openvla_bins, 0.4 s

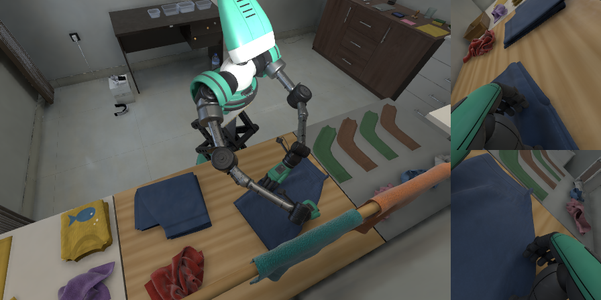R 330 281 929, -1 60 80, 84 -43 34, 62, tips 15 8 124, 21 85 125, 4 85 125, -13 86 122, -27 88 109. L 220 152 1020, -2 60 80, 83 -44 35, 62, tips 15 -8 124, 21 -85 126, 4 -85 125, -12 -86 122, -28 -88 109. Base. Camera 1738, 1 -61 -80

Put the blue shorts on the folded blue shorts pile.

128 131 133 127 126 128 165 128 128 128 128 128 128 128 128 128 128 128 128 128 128 128 128 132 133 128 129 129 165 128 128 128 128 128 128 128 128 128 128 128 128 128 128 128 128 128 128
